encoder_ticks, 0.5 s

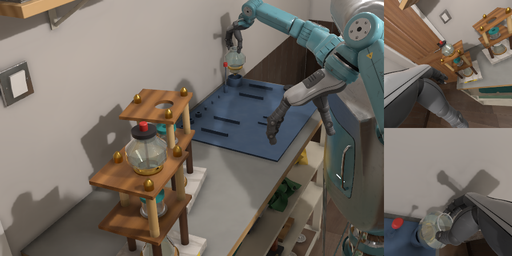R joints 144 104 -110 61 57 -70 22, 297 -833 177, 1 0 -100, 43 -90 0, 40, tips 15 18 124, 24 73 125, 6 74 125. L joints 124 64 -50 130 105 -115 67, 341 268 401, 0 0 -100, -100 0 0, 96, tips 15 12 123, 21 -106 124, 4 -106 125. Torso joints 249. Base. Camera 595 1044 878, -4 -87 -50, -100 8 -6
3689,3226,794,2746,2692,1247,2302,40,15,18,124,24,73,125,6,74,125,3456,2781,1482,3531,3239,740,2814,96,15,12,123,21,-106,124,4,-106,125,249,0,0,2048

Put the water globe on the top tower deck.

3749,3215,929,2890,2648,1033,2265,25,17,43,119,22,61,122,6,62,121,3456,2782,1482,3532,3239,740,2814,96,15,12,123,21,-106,124,4,-106,125,249,0,0,2048
